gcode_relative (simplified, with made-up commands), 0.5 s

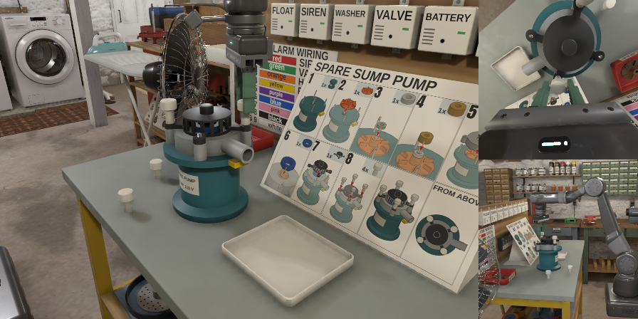R 576 -180 213, 0 0 -100, 42 91 0, 36. Base. Camera 156 -691 396, 57 72 -41, 78 -62 -1

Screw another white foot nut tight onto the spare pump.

G91 G1 X-1.0 Y-0.5 Z0.2 A0.0 B0.1 C-11.5 S21.0
